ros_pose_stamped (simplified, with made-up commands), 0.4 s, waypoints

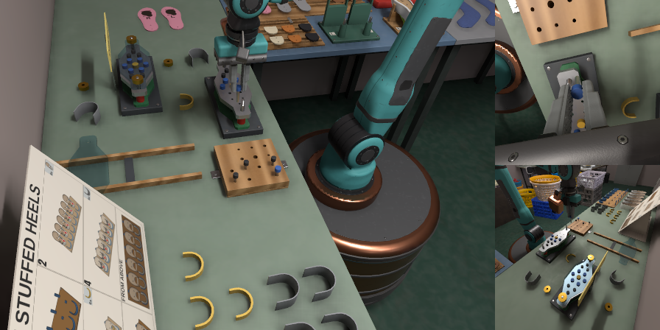R 466 64 926, 0 1 -100, 100 6 0, 14. Camera 650 865 1512, -19 -67 -72, -98 20 7
pose: {position: {x: 0.4665, y: 0.0644, z: 0.9257}, orientation: {x: -0.684, y: -0.729, z: -0.003, w: 0.004}}
gripper: {position: 0.0140}

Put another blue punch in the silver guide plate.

pose: {position: {x: 0.4666, y: -0.0325, z: 0.9063}, orientation: {x: -0.685, y: -0.729, z: 0.001, w: 0.000}}
gripper: {position: 0.0110}
